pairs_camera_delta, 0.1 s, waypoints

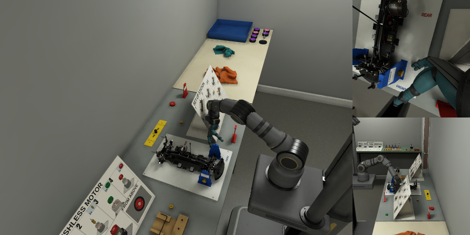R 227 149 1289, 39 84 -37, -40 52 75, 81, tips 13 -11 103, 18 90 104, 3 89 105. Base. Camera 1066, -6 -73 -68

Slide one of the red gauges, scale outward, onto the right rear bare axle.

position x=+4 y=-11 z=-3 rotation rx=+0.0 ry=-0.3 rz=+0.3 grip=-2 thumb thumb_x=+0 thumb_y=+5 thumb_z=+1 index index_x=+0 index_y=-9 index_z=+1 middle middle_x=+0 middle_y=-5 middle_z=+0 | base forward=+0 left=-1 turn_left=+0.0
